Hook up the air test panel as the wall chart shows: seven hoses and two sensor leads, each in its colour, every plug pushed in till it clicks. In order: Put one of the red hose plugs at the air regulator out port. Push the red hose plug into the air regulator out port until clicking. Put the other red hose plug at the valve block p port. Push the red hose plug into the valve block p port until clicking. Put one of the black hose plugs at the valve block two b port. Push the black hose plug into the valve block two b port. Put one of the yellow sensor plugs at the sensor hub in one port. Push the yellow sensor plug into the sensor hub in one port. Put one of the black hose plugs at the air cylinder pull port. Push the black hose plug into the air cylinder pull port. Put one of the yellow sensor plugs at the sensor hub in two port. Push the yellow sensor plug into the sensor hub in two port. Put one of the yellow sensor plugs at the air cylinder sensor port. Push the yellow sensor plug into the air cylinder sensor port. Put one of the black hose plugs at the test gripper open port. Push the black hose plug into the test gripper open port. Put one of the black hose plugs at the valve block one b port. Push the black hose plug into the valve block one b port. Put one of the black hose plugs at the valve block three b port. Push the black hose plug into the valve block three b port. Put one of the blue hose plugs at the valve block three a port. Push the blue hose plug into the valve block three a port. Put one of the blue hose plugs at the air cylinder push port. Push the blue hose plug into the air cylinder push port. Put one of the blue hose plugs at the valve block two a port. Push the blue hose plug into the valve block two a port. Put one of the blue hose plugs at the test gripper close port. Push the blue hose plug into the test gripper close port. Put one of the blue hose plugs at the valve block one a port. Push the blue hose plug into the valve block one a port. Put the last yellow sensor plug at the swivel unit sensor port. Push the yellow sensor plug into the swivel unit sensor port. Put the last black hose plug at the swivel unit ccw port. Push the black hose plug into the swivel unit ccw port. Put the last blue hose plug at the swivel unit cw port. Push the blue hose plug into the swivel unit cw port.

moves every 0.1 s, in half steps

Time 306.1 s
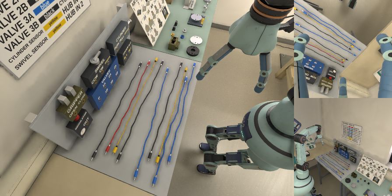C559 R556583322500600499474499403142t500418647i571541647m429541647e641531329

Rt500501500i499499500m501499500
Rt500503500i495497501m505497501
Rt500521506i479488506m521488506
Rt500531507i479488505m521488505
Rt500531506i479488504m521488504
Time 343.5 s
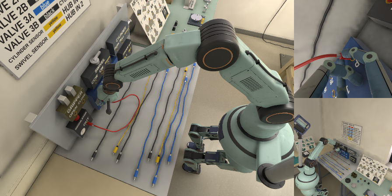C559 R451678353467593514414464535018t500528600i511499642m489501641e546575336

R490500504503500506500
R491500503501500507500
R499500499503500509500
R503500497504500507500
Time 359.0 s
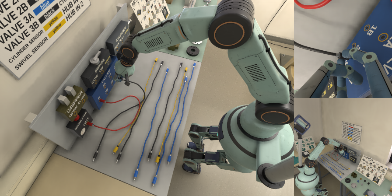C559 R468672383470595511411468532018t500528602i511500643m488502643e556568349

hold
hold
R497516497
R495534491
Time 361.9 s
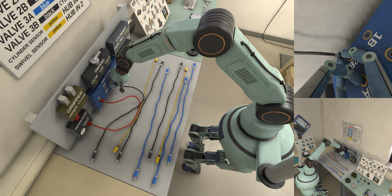C559 R460685383466593512412464531018t500528602i511498642m488500643e549577351

R499500501503500509500
R504500499503500509500
R506500497
hold
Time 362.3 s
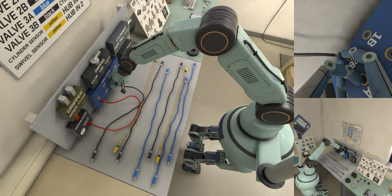C559 R460685383461591514414459531018t500528601i511499642m488501643e550575350

hold
Rt500500501i485500492m516498491
Ri508505499m492505499
hold
R500498500i509504498m491504498
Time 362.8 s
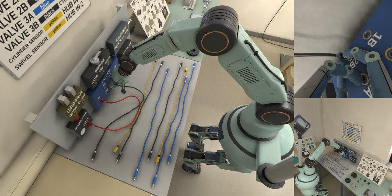C559 R461684383461591514414459531023t500528602i514502641m485504641e550575350

Rt500500499i509507503m492505502
Rt500500498i502505505m499504504
Ri497504504m503502504
Ri496502503m504501503
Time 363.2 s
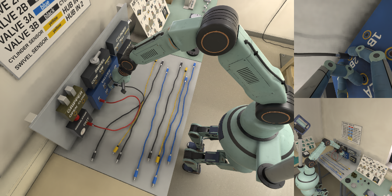C559 R460684383461591514414459531032t500528601i520508645m480509645e550575350

Rt500500501m503500502
hold
Rt500500502i499500501
Rm501500500
hold
R501500499
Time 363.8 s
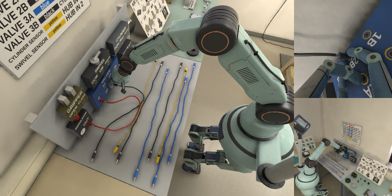C559 R461684383461591514414459531029t500529603i517509647m483509647e550575350

R514502495
R526504492
R526504492
R517504495
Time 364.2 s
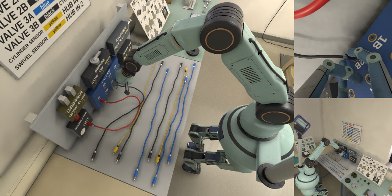C559 R465685381461591514414458531029t500528603i517509647m483509647e552572350

R509502497
hold
hold
Ri492496500m509496500
Ri489494499m510495499
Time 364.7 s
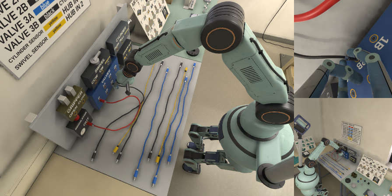C559 R466685381461591514414458531024t500529603i514508647m487508647e552572349

Ri490494498m510494498
Ri493496498m507496498
Ri490495496m511494496
Ri486494494m514493495
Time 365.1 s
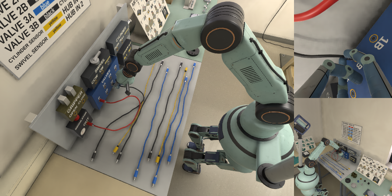C559 R466685381461591514414458531017t500528603i510504648m491504648e552572349

Ri483494491m516493493
R501500499i480494488m518493489
Rt500500498i479496488m518494489
Ri478497488m518496490
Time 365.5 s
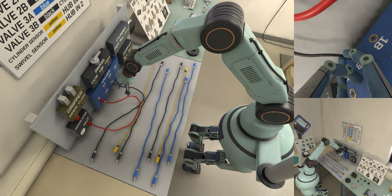C559 R465685381461591514414458531015t500528602i509503648m492503648e552572349

hold
hold
hold
R496500501
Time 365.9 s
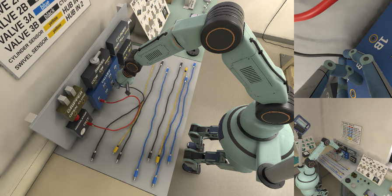C559 R465685381461591514414458531015t500528601i509503648m492503648e552572349

R491502503
R486502505
R481500506
R477498508t500500502i495504498m505504498
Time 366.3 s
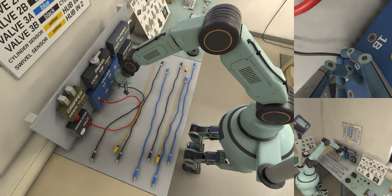C559 R463685382461591514414459531016t500528601i509497646m491497646e551574350

R476498509t500499500i492511498m508510497
R476500509i492513498m509513497
R477500508t500500499m509513498
R480500508i492513499m510512499
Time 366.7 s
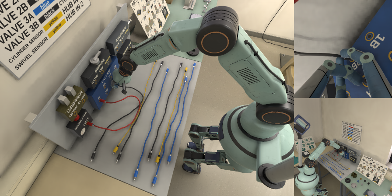C559 R461685382462591514414460531016t500528601i510497644m491497643e550575350

R480498508i491513500m510512500
hold
R484500507
R490500504
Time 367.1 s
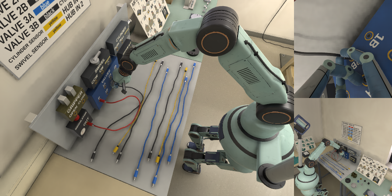C559 R461685382462591514414460531016t500528601i510496644m492497644e550575350

R500500500
R510500496
R516500493
R512500495
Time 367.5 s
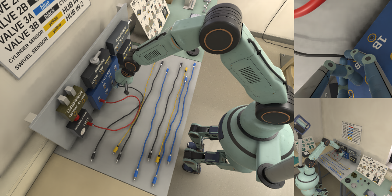C559 R464685381461591514414459531019t500528601i510507647m491508647e552573350

Ri491496497m506495497
Ri487490494m509489495
Rm512485492
Rt500500501m513486490
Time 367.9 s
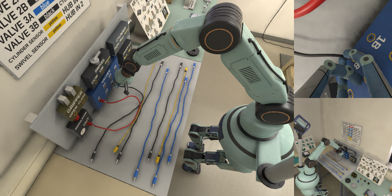C559 R464685381461591514415458531016t500528601i509503648m491503647e552573350

Rt500500502i506505499m495499498
Ri507507500m491505500
Ri507508499m493507499
Ri509507500m491510501
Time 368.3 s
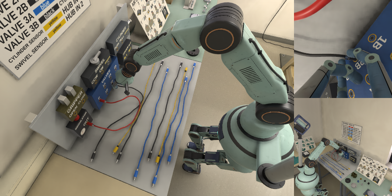C559 R465685381461591514414458531026t500528603i515510647m484507646e552573349

Rt500500498i504502500m496505501
Rm498502501
hold
Ri499499500m501500500
hold
Rt500500501
Rt500500502
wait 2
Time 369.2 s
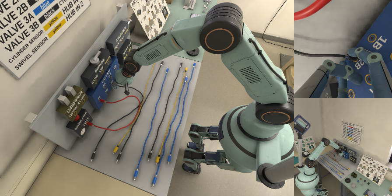C559 R465685381461591514414459531031t500528602i518511647m482511647e552573350

R511480498
R521460494500502500500
R531448493500512500500
R534444496500524500500
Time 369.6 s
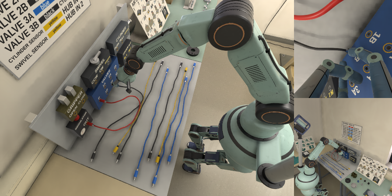C559 R469678380461591515416458534031t500528603i518511647m482511647e557567348

R538446506500532497500
R545452516499536496500
R549462529497538497500
R548470540499538499500
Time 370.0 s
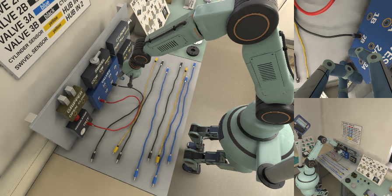C559 R478668384468592524427460555031t500528603i518511647m482511647e565559345

R546482547500538497500
R544492550499538496500
R540498555497538497500
R539502557499538499500
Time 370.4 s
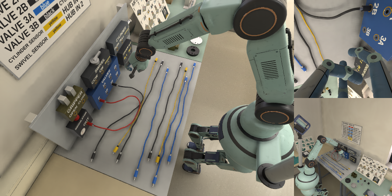C559 R488665395477592530444462574031t500528603i518511647m482511647e568558347

R539508557499538499500
R538510558499538499500
R538512558499538499500
R538516555499536499500
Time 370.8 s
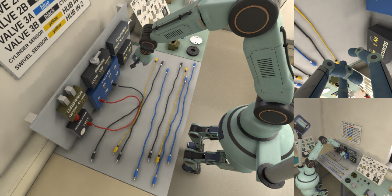C559 R497667407487593534468464587031t500528603i518511647m482511647e567559351

R538520555499536499500
R538520555499538499500
R535524555497538500500
R538526555497538500500
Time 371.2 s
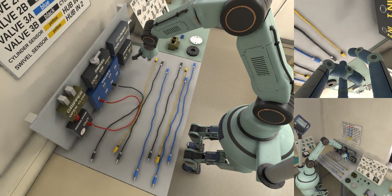C559 R505672420497594534493466594031t500528603i518511647m482511647e565563357

R536530554499536499500
R535532549500536500500
R530532544499534501500
R527530538499528501500
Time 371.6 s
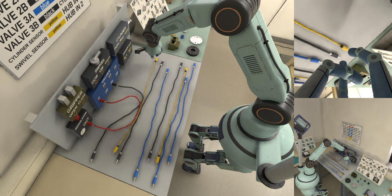C559 R512678430506595532519467593031t500528603i518511647m482511647e563569365

R522526529500518500500
R519520523500510500500
R509510513
hold
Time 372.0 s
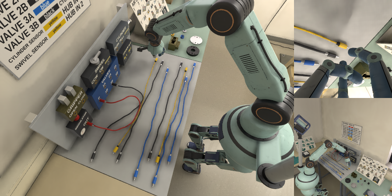C559 R516683436509595531527468591031t500528603i518511647m482511647e562572368

R500500500
hold
R500504500
R493516498500508500500
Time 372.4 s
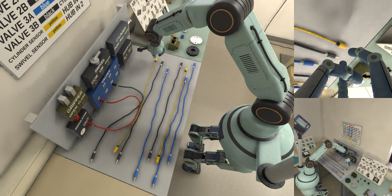C559 R516683436509595531527468591031t500528603i518511647m482511647e562573368

R485532498500514500500
R485540498500510500500
R493540498
R499532499
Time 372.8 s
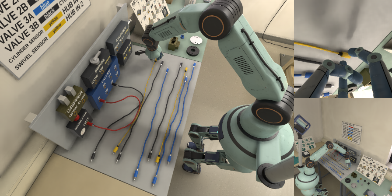C559 R514692435511595530533468589031t500528603i518511647m482511647e558578371

R499524499
R499514501
R499508501
hold
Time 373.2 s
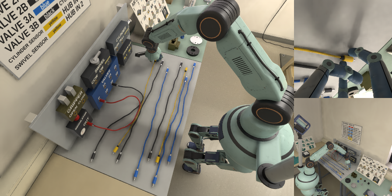C559 R513694435511595530533468589031t500528603i518511647m482511647e557580371

hold
hold
R500502500
hold
R500502500
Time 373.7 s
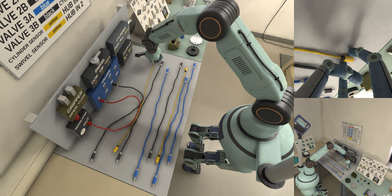C559 R513695435511595530533468589031t500528603i518511647m482511647e557580371

hold
hold
hold
Ri492495500m508495500
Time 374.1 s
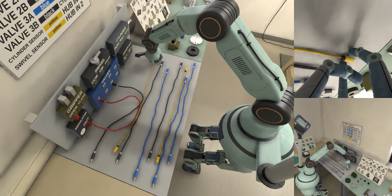C559 R513695435511595530533468589031t500528603i518511647m482511647e557581371

Ri482489490m518490490
Ri482489490m518490490
Ri482491489m518491489
Ri480495488m519494488
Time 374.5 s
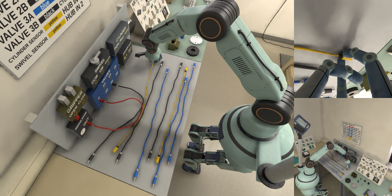C559 R513695435511595530533468589018t500528603i512501644m489501643e557580371

Ri480498488m520498488
hold
Rt500500499
Rm519499490
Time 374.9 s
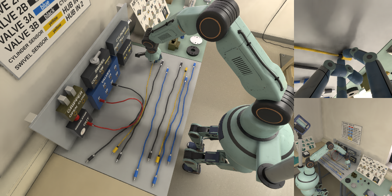C559 R513695435511595530533468589018t500528602i512501643m489501643e557580371

hold
hold
R501484499500496500500
R501470499500490500500
R501464499500480500500
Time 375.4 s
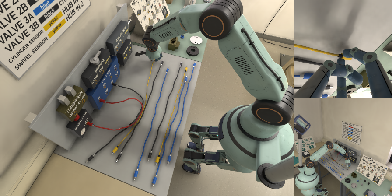C559 R514691435509595531528468590018t500528602i512501643m489501643e558578370

R500466500500470500500
R500466500500464500500
R499466499500462500500
R496466498500462500500
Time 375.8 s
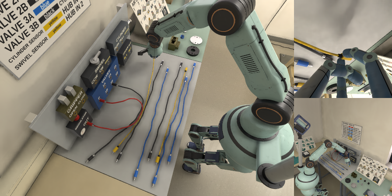C559 R513683435500595533503467595018t500528602i512501643m489501643e563572368

R493466498499462499500
R492468497499462499500
R487470495500462500500
R483472494500462500500
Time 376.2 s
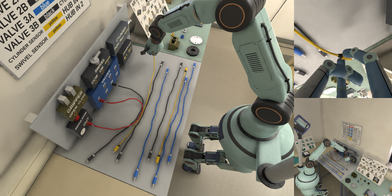C559 R511676434492595531476468591018t500528602i512501643m489501643e566567366

R480474494500462500500
R478478494500462500500
R473482492500462500500
R471486492500462500500
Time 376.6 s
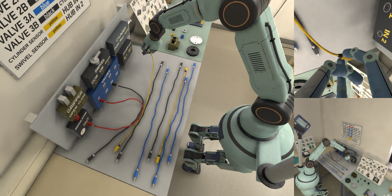C559 R505672432483595528451467581018t500528602i512501643m489501643e568565364

R471490492500462500500
R471492492500462500500
R469492493500460500500
R469494493499460501500
